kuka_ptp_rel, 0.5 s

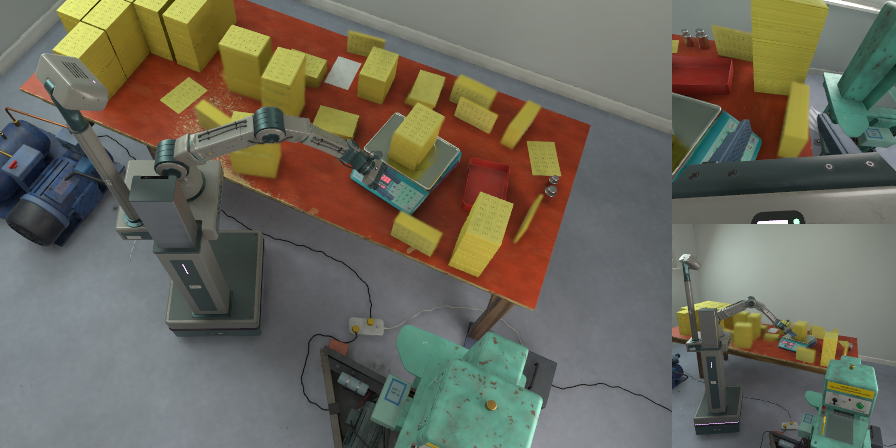R joints 88 58 8 78 67 -38 115, 40 -781 230, -43 -77 -46, -90 37 22, 83. Torso joints 600. Base. Camera -993 -492 1940, 46 -4 -89, -2 -100 3

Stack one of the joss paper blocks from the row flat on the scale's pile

PTP_REL {A1 4.15, A2 3.19, A3 2.15, A4 -2.57, A5 5.18, A6 1.90, A7 7.10}
